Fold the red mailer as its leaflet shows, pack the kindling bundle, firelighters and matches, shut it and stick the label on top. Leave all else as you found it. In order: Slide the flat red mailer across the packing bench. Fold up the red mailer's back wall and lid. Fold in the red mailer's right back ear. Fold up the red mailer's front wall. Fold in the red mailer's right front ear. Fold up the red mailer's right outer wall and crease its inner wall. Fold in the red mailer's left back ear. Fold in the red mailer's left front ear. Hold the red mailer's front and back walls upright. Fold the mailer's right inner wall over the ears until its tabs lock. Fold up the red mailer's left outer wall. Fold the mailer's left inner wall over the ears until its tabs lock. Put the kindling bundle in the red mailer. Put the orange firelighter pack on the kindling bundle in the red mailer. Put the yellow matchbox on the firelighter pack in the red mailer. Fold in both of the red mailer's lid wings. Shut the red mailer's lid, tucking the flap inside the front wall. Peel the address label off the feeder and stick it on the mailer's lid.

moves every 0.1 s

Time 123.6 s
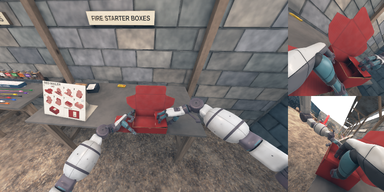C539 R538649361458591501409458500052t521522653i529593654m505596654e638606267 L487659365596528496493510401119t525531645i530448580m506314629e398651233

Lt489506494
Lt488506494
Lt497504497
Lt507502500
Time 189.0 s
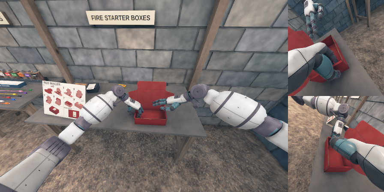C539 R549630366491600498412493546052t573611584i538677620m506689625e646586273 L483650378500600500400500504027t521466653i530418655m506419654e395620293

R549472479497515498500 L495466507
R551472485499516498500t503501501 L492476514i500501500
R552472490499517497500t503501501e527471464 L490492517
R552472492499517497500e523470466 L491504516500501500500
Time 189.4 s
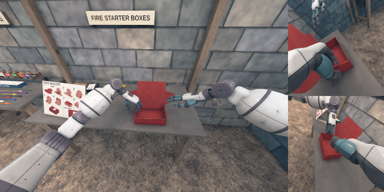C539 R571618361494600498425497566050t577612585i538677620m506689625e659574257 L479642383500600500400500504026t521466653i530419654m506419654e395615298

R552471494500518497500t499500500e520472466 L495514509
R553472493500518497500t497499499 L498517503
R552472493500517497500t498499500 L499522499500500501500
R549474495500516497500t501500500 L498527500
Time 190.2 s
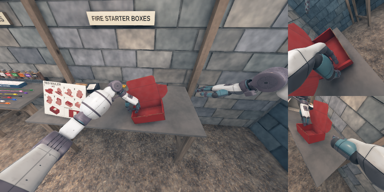C539 R605600357499600500456499590050t578613585i538677620m506689625e671558235 L478648386501600502400501505017t521466653i530419654m507438643e396616298

Rt497499499 L501516499m498469517
Rt498499499 Lm498466517
Lm498462518
Rt502500500 Lm498459517
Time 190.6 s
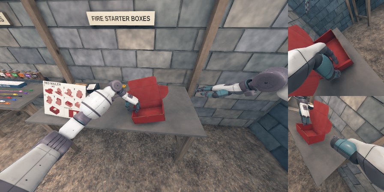C539 R605599357500600501457499590051t575612584i538677620m506689625e670558235 L478647386501600502400501505017t521465653i530419654m507436645e396616298

R500501504 Lm498456517
R500501506t499500500 Lm497455515
R500501507 Lm497457513
Lm498460512
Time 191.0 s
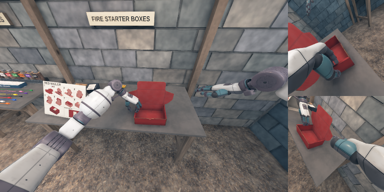C539 R604599358500600501457499590051t575612584i538677620m506689625e670558236 L479645386502600503400502505027t521465653i530416655m506420650e395616299

Rt501500500
Lm498468511
R501502503t503500501 L499525501t500503500i500501500m498466510
R510508493499503500500 L499515501t500506500i500498499m498464508
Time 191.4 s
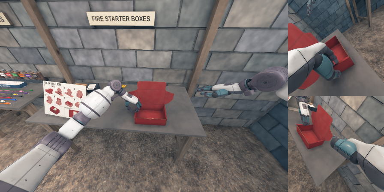C539 R605600357500600501457499590051t577612585i538677620m506689625e670558236 L479645386504600502400503505030t521467653i530414655m506418651e396616298

R521515481499506500500t498500500 L499503501t500509500i500494499m498459507
R529520471500508500500t497500499 L500488501t500511500i500490499m498456505
R533520464500509500500t498500499 L499469501t500512500i500486500m501497498
R534520460500510500500 L483460498499493500500t500512500i500488500m501515497
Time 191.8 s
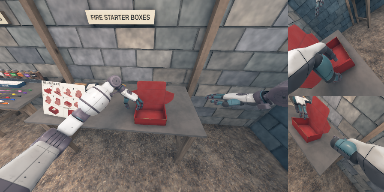C539 R616606345500600500467500594051t574612584i538677620m506689625e673550217 L478638385501600500400501505066t521478653i530404654m504377657e395613299

R533522460500510500500t502500500 L464465495498486498500t500512500i500490500m501517497
R532523461500510500500 L448473494497480497500t501512500i500491500m501505498
R532522463500510500500t499500500 L441478495496477496500t501511499i500490500m501496499
R533523463499510500500e494471464 L439481495496476496500t500509500i500492500m500494500
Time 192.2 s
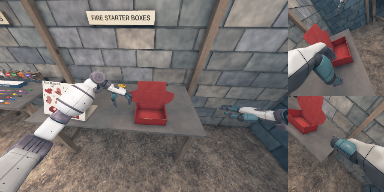C539 R632617327500600501483499599051t575612584i538677620m506689625e673535198 L456624383506600497404505474083t522493653i530390654m506390654e380610290

R534524462499510500500e493476467 L440480495497476496500e457489465
R534523462500510500500t501500500 L441479494497477496500m500498500
R533521463500509500500t502500501 L440477494497477496500
R527521467499508500500t504500501 L440482493496476496500
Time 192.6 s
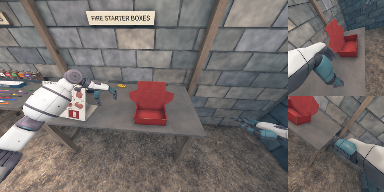C539 R646626312499600501497499600051t576612585i538677620m506689625e670525185 L431615380514599496419509442090t521498653i530387654m506387654e363605275

R521516475499507500500 L440481495497476497500
R512509486t498500499 L440480495497476497500
R505504495 L440480494497476496500
L441480493497477496500
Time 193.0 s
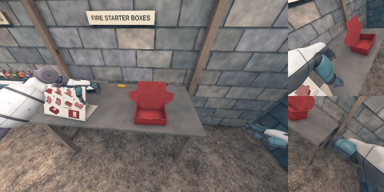C539 R651629306499600500502500600051t575612584i538677620m506689625e668521181 L405606377521598498445510417090t521498653i530387654m506387654e349597259

Rt500500501 L441480494497477497500
Rt502500501 L441479494497476497500
Rt504500501 L441479494497476497500
L441479493497477497500e486483474
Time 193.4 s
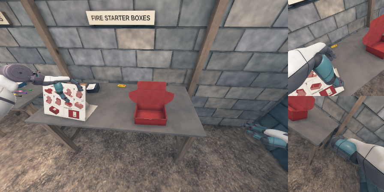C539 R651629306499600500502500600051t577612585i538677620m506689625e668521181 L380596374526596502478508403090t521498653i530387654m506387654e340587245

Rt498500499 L441479493497477496500
L441480494497476496500
L441480494497476497500
Rt500499500 L442480493497476497500
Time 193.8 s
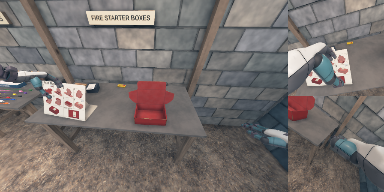C539 R651629306499600500502500600050t575612584i538677620m506689625e668521181 L355587371531595508513504401090t521498653i530387654m506387654e337582237

Rt502500501 L444480493497477497500
L452484495497481498500
Rt499500500 L463488496497486499500
L480494498498492500500
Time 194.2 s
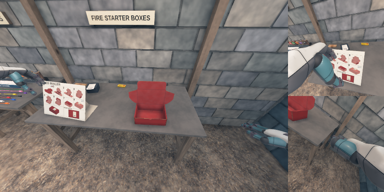C539 R651629306499600500502500600051t576612585i538677620m506689625e668521181 L337580369532594513538500407090t521498653i530387654m506387654e335579234

L493499500
Rt501500500 L500502500
Rt502500500
Rt503501501
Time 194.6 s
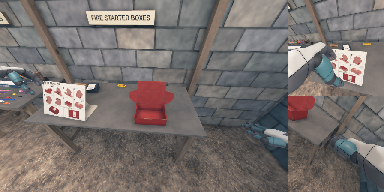C539 R651629306500600500502500600051t576612585i538677620m506689625e668521181 L336580369532594513539500408090t521498653i530387654m506387654e335579234

hold
R500500499t498500500
R500500498t497499499
R500500498t498499499
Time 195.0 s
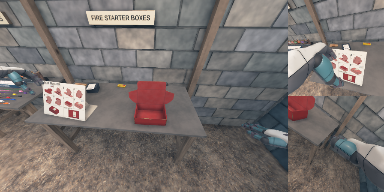C539 R651629306500600500502500600051t575612585i538677620m506689625e668521181 L336580369532594513539500408090t521498653i530387654m506387654e335579234

hold
Rt502500500
hold
Rt499500500
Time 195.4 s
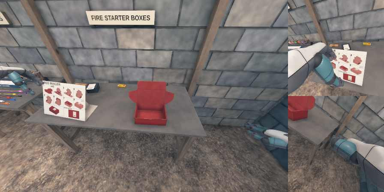C539 R651629306500600500502500600051t577612584i538677620m506689625e668520181 L336580369532594513539500408090t521498653i530387654m506387654e335579234

Rt497500500 B500501500
Rt498500500 B500503499
Rt501500500 B501505498
Rt503500500 B501507497
